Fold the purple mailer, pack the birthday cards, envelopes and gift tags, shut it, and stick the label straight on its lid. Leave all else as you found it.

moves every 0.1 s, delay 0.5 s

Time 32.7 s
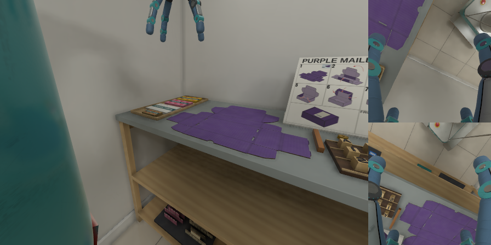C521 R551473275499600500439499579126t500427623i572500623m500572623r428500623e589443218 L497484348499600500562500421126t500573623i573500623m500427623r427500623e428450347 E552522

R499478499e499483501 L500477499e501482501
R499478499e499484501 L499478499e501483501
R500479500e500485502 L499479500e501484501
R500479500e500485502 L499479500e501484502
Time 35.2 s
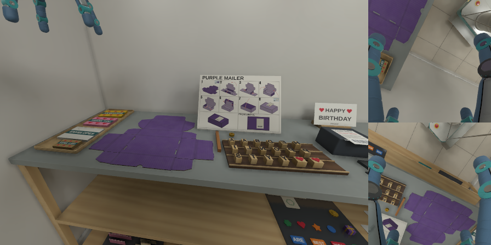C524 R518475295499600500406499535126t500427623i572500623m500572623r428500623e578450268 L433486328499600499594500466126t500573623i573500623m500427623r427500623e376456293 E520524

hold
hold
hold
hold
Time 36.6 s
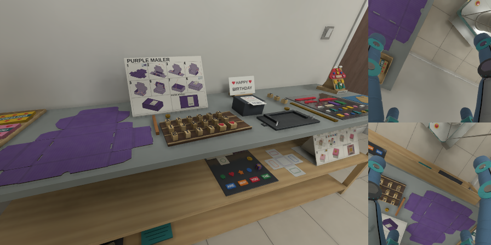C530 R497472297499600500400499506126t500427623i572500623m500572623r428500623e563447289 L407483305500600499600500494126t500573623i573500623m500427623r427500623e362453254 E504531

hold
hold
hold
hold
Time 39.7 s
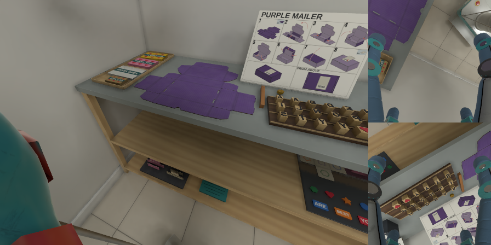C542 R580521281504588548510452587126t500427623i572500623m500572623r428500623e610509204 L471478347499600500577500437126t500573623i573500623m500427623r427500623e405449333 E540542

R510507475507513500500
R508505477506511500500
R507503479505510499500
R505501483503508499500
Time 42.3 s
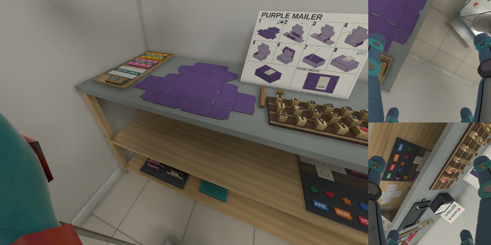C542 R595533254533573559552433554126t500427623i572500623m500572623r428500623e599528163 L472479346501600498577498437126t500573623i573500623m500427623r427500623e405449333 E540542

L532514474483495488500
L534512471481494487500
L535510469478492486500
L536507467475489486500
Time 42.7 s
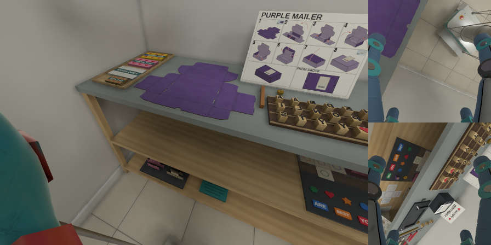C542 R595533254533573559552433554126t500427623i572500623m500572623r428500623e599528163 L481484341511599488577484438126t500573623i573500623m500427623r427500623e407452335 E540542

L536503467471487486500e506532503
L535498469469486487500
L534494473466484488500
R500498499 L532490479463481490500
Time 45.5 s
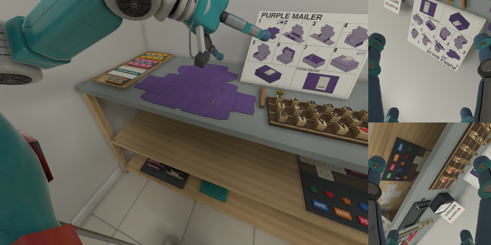C542 R595533253533573559552433554126t500427623i572500623m500572623r428500623e599528163 L526513337580532551465594497126t500573623i573500623m500427623r427500623e417522319 E540542

L486512488489493506500e503504496
L489509489491494505500
L491507491493496504500
L493505493495497503500
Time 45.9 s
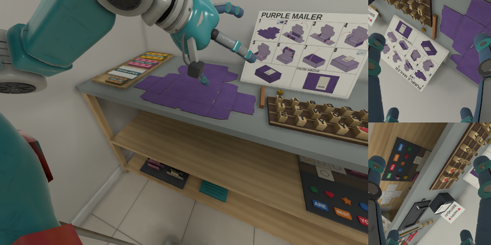C542 R595533253533574559552433554126t500427623i572500623m500572623r428500623e599528163 L519525332567556549459583462126t500573623i573500623m500427623r427500623e419525317 E540542

L495503495497498502500
hold
L499499499
hold
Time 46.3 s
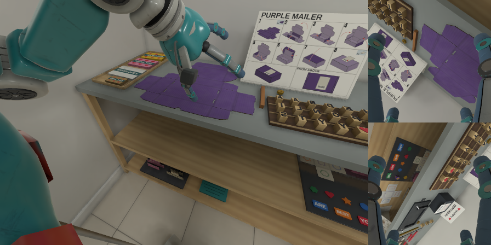C542 R595533253533573559552433554126t500427623i572500623m500572623r428500623e599528163 L512531326556569545457571445126t500573623i573500623m500427623r427500623e420527315 E540542

hold
hold
hold
hold
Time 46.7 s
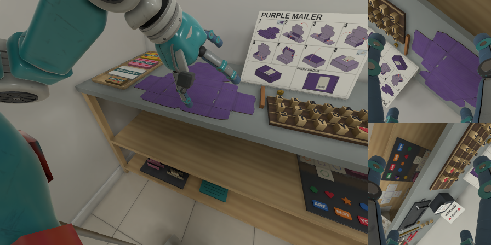C542 R595533253533573559552433554126t500427623i572500623m500572623r428500623e599528163 L510533324553573543456567440126t500573623i573500623m500427623r427500623e420528314 E540542

L499498500
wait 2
L500498499
hold
B498500502
B490500511
B479500525
R497497498e495505502 L497498497500500500500 B467499538
Re495504502 L496497497 B456500551
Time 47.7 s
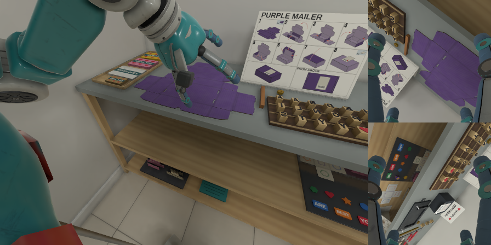C542 R595533253533573559552433554126t500427623i572500623m500572623r428500623e599528163 L510533324553573543456567440126t500573623i573500623m500427623r427500623e420528314 E540542

R498499499 B448500562
B442500574
L499499500 B437500583
R500498500 L499499500500499500500 B434500589
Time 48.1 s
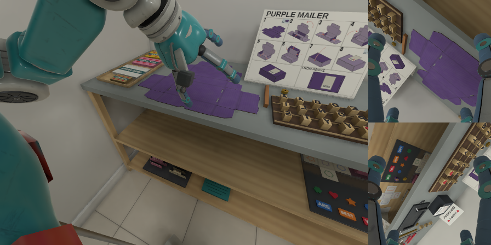C542 R595533253533574559552434554126t500427623i572500623m500572623r428500623e599528162 L510533324553573543456567440126t500573623i573500623m500427623r427500623e420528313 E540542

B435500594
R500499501 B438500595
B443500591
B450500582
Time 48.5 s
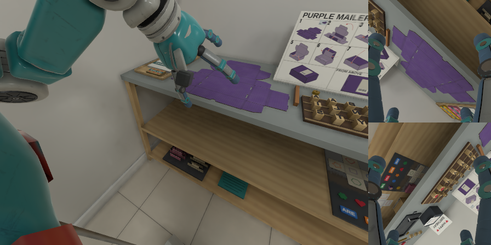C542 R594533254533573559552433554126t500427623i572500623m500572623r428500623e598529163 L510533324553573543456567440126t500573623i573500623m500427623r427500623e420528314 E540542

B460502570
R501500501 B470502558
R501500500 L502500501 B482502543
B494502529
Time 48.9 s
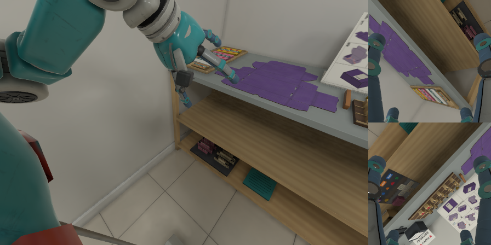C542 R594533254533573559552433554126t500427623i572500623m500572623r428500623e598529164 L510533325552573543457567439126t500573623i573500623m500427623r427500623e420528314 E540542

B507502520
R502499501 B520502517
L502500502500501500500 B532501517
Re503498499 B542501518
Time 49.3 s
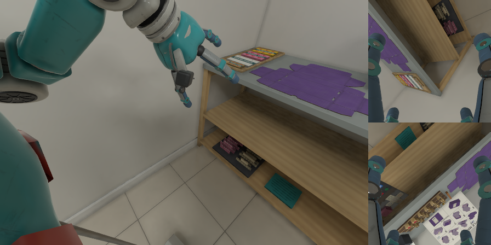C542 R594533254533573559551433554126t500427623i572500623m500572623r428500623e598529164 L510533325553573543457567440126t500573623i573500623m500427623r427500623e420528314 E540542

Re499502500 B551501526
B558501534
L500499501 B563502539
R500500501 L500499500 B565502542
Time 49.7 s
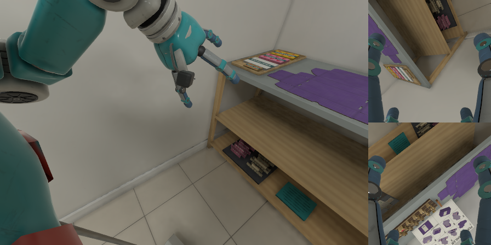C542 R595533254533573559551433554126t500427623i572500623m500572623r428500623e598529164 L510533324552573543457567440126t500573623i573500623m500427623r427500623e421528314 E540542

Re503497500 B566503541
B563504537
B558504533
B553505524
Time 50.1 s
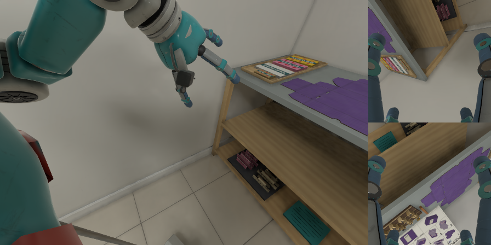C542 R595533254533573559552433554126t500427623i572500623m500572623r428500623e598530164 L510533325553573543456567440126t500573623i573500623m500427623r427500623e420528314 E540542

B545506514
R500498499 B534506504
L499498498 B523507494
R497497496 B513507486
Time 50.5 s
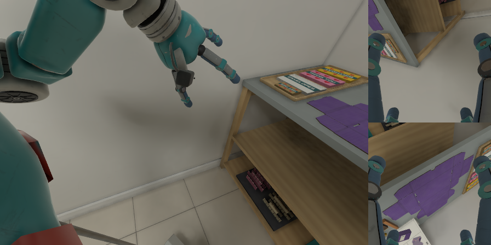C542 R595533254533574559552433554126t500427623i572500623m500572623r428500623e598529163 L510533324553573543456567440126t500573623i573500623m500427623r427500623e420528314 E540542

B508508480
B509507476
R500499499e479518504 B514506466
Re474521505 B519505452
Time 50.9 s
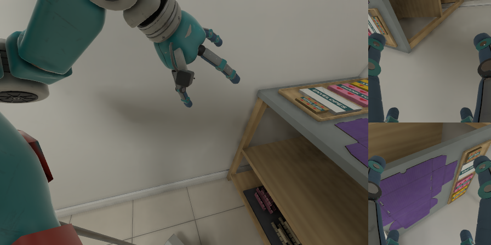C542 R595533254533574559552434554126t500427623i572500623m500572623r428500623e598528162 L510533324553574543456566440126t500573623i573500623m500427623r427500623e420528313 E540542

Re481514504 L501499501 B524504436
Re486510504 L502499501 B528503422
Re484511504 B532501409
R501499499e484510504 L501499499 B535499401
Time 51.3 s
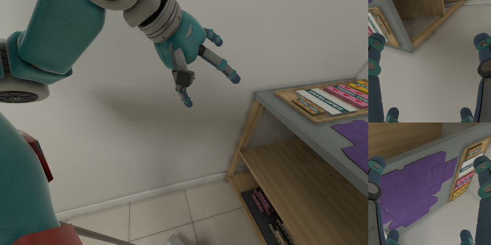C542 R595533254533573559552433554126t500427623i572500623m500572623r428500623e599529163 L510532324553573543456567440126t500573623i573500623m500427623r427500623e421528314 E540542

R501499499e486508503 B538497399
Re491505502 B539495402
R500499500500501500500 B539494406
L500499500 B538492415
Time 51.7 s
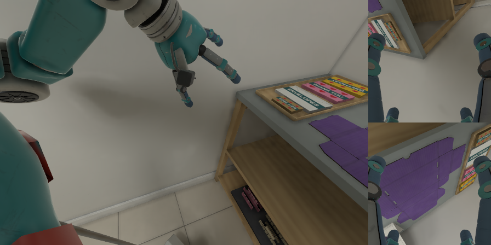C542 R595533253533574559552433554126t500427623i572500623m500572623r428500623e590536165 L510532324553573543456567440126t500573623i573500623m500427623r427500623e421528314 E540542

R500499500e508496497 B536490428
Re513492495 B533488442
Re516490495 B530487460
Re516489495 B525486472
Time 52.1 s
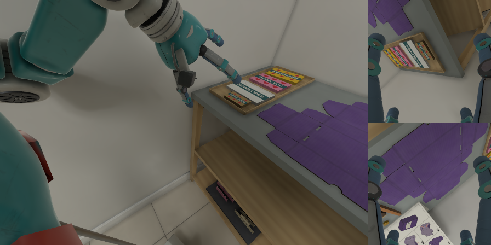C542 R595533253533574559552433554126t500427623i572500623m500572623r428500623e584539167 L511533324553573543456567440126t500573623i573500623m500427623r427500623e421528314 E540542

R500499501500499500500e515490496 L499499500 B519485480
Re512491497 B514484491
R498498500e529476494 L497498499 B508482504
R498498499e505495499 L498498499
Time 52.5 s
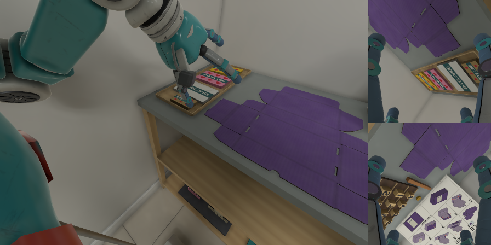C542 R595533253533574559552434554126t500427623i572500623m500572623r428500623e586538166 L511533324553573543456567440126t500573623i573500623m500427623r427500623e421528314 E540542

Re494505501
R498499498
R501498500
hold
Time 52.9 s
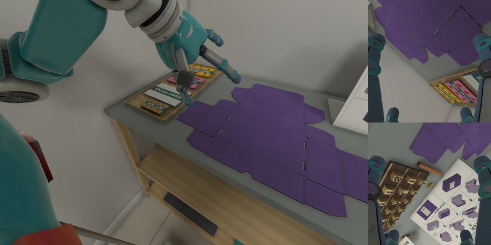C542 R595533253533574559552434554126t500427623i572500623m500572623r428500623e592533164 L510533324553573543456567440126t500573623i573500623m500427623r427500623e421528314 E540542

hold
hold
hold
hold
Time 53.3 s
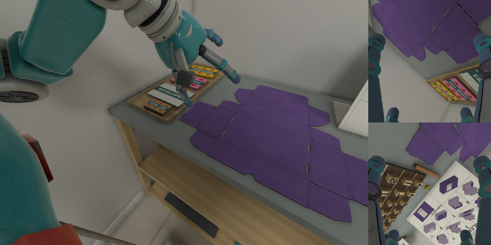C542 R595532253533573559552433554126t500427623i572500623m500572623r428500623e596531164 L510532324553573543456567440126t500573623i573500623m500427623r427500623e421528314 E540542

B500500500 E496500
E477502
Re496503501 E446504
R500499501 L499499500 E415505
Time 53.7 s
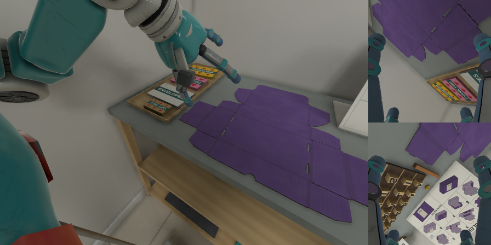C542 R595532253533574559552433554126t500427623i572500623m500572623r428500623e596531164 L510532324553573543456567440126t500573623i573500623m500427623r427500623e421528314 E540542

E398506
E403506
E429504
hold
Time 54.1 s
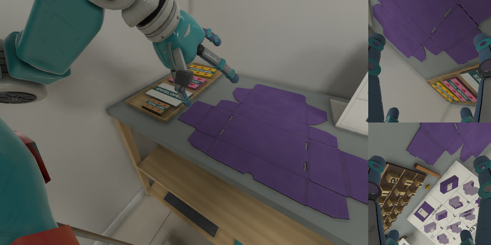C542 R594532256532574560550433555126t500427623i572500623m500572623r428500623e597531166 L508532325552573544458567439126t500573623i573500623m500427623r427500623e419528312 E539542

hold
Re503497501
hold
hold
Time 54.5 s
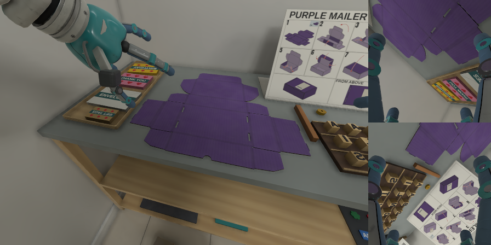C543 R577532289507574567526433570126t500427623i572500623m500572623r428500623e612532207 L471532321532573560483567428126t500573623i573500623m500427623r427500623e393528276 E517543

hold
R498499501500499500500t500501500i499500500m500499500r501500500 L500499501t500499500i499500500m500501500r501500500
R493503511498497503500t500509500i491500500m500491500r509500500 L500503508497500497500t500491500i491500500m500509500r509500500
R486508522495496506500t500512500i488500500m500488500r512500500 L499507515494501495500t500488500i488500500m500512500r512500500
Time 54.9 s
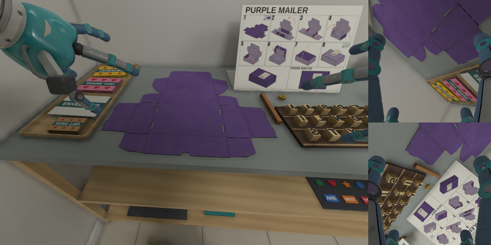C544 R568532299498574568516434573126t500427623i572500623m500572623r428500623e615531222 L459532316523573564493567426126t500573623i573500623m500427623r427500623e388527261 E509544

R483510527494495507500t500511499i489500499m500489499r511500499 L499510519493501494500t500489500i489500500m500511500r511500500
R482509528494495508500t500508499i490500499m500490499r510500499 L500510520493501494500t500492500i489500500m500511500r511500500
R483509527494495508500t500506500i490500500m500490500r510500500 L500510518493501493500t500494500i490500500m500510500r510500500
R484509527495495508500t500505500i495500500m500495500r505500500 L500510518493501493500t500495500i496500500m500504500r504500500
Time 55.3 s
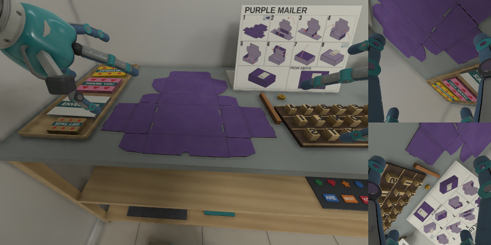C544 R568532299497574568516434573126t500428623i572500623m500572623r428500623e615531223 L459532316523573564493567426126t500572623i572500623m500428623r428500623e388527261 E509544

R484509527495495507500t500505500i496500500m500496500r504500500 L500510519493501494500t500495500i496500500m500504500r504500500
R484510527495495507500t500498501i493500500m500493500r507500500 L501509519493502494500t500502500i494500500m500506500r506500500
R483510527494495508500t500510501i476500498m500476498r524500498 L500509519493502494500t500490501i477500498m500523498r523500498
R483509527494495508500t500503500i501500500m500500501r500500501 L499510519493501494500t500497500i499500500m500501500r501500500
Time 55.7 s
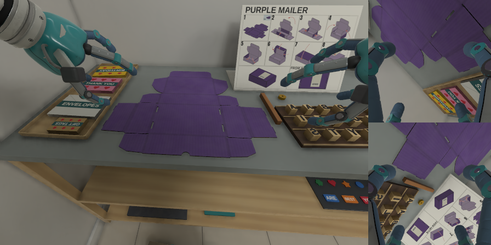C544 R561536310485578561517441579103t500442623i558500623m500558623r442500623e610531231 L459536323530577556498560420104t500559624i558500624m500442624r442500624e388527261 E509544

R483509527495495507500i506500500m500506500r494500500 L500510519494501494500t500488499i489500499m500511499r511500499
R483510527495495507500i511500500m500511500r489500500 L500510518493501494500t500502499i510500500m500490500r490500500
R483510527495495508500 L500510518493501494500
R484509527495495507500 L500509518494501494500
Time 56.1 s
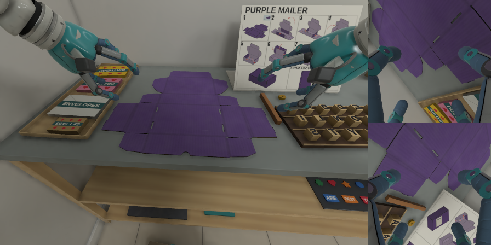C544 R554541321472580553517450585091t500446623i551500623m500551623r449500623e605530240 L460541331538579547501551414092t500554624i551500624m500449624r449500624e389526263 E509544

R487507522496496506500 L500508514495501495500
R490504515497497504500 L499505510496500496500
R495501507498498502500 L500501505498500498500
L500499501
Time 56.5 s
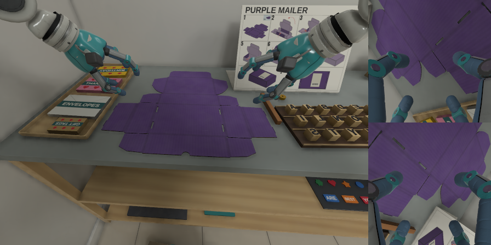C544 R546546333460581543516460590085t500450623i549500623m500548623r452500623e598528250 L460546339546580538504541409073t500545623i541500623m500459623r459500623e391526267 E509544

R500499499
hold
hold
hold
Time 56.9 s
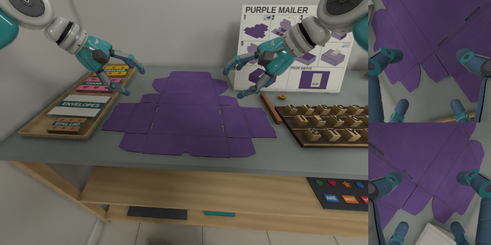C544 R540550343450579535513467593087t500449623i550500623m500550623r450500623e592524258 L460550346553579531506533406087t500550623i550500623m500450623r450500623e394525270 E509544

R505509508500501500500 L503509509
R510520516 L505519518
R511526520 L507525521500501500500
R510526518500501500500 L507526519
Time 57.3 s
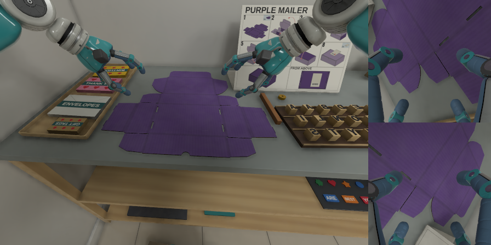C544 R540550343449579534513468594087t500449623i550500623m500550623r450500623e591523259 L460550346553579531506533406087t500550623i550500623m500450623r450500623e394525271 E509544

R508527515 L505527516
R507528512501501500500 L504527513500500501500
R505524508 L502524508
R502517503 L501517503
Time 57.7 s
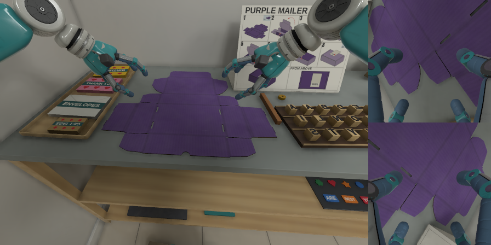C544 R542555347450579534514468594087t500449623i550500623m500550623r450500623e590523261 L461555350553579531506533406087t500550623i550500623m500450623r450500623e397525273 E509544

R498508498 L503509497
R495501495 L504502494
R493500493 L506500492
R493500491 L506500490r498500500
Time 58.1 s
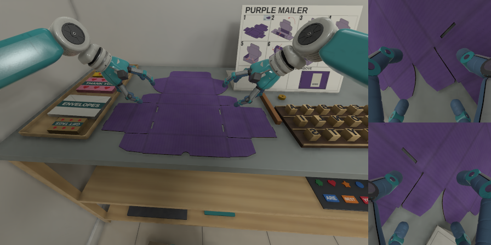C544 R545567354450579535514468594087t500449623i550500623m500550623r450500623e586520264 L463567358553579530505532405087t500550623i550500623m500450623r450500623e404526277 E509544

R495500481r498500500 L504500480
R498500469 L501500469
R500500462 L500500462r497500500
R501500462 L501500461
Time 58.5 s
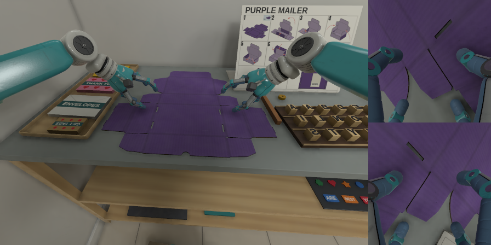C544 R545572354450579536515467593087t500449623i550500623m500550623r450500623e584521265 L464572358553579530505533406087t500550623i550500623m500450623r451500623e406527277 E509544

R502500463499500500500r497500500 L502500462
R504500463 L504500463r496500501
R507500463r496500501 L508500463
R509501465 L510501464
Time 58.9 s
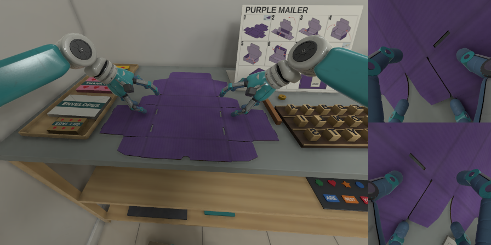C544 R543572347450579536515467593087t500449623i550500623m500550623r451500623e587527257 L466572351553579530505533406087t500550623i550500623m500450623r451500623e404530271 E509544

R510501472 L511501471499501500500
R511498481 L510499481r496500500
R513486494r494500500 L501487494
R514474504 L492474504
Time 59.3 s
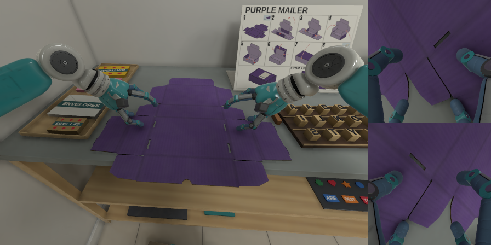C544 R544572331450579536515467593087t500449623i550500623m500550623r451500623e593534244 L467572335553579530505533406087t500550623i550500623m500450623r450500623e398534260 E509544

R509477505r500500499 L492477506r501500500
Rr502500499
Lr502500500
Rr501500500
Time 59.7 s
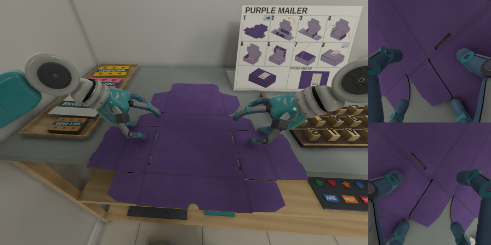C544 R548572320450579536515467593087t500449623i550500623m500550623r450500624e598537234 L471571324553580530503533406087t500550623i550500623m500450623r449500624e398537254 E509544

R499498500
R499494500e503493501 L500494500e498494500
R500486500e504484501 L500486500e498486501
R501478500e504478501 L500478500e498479501
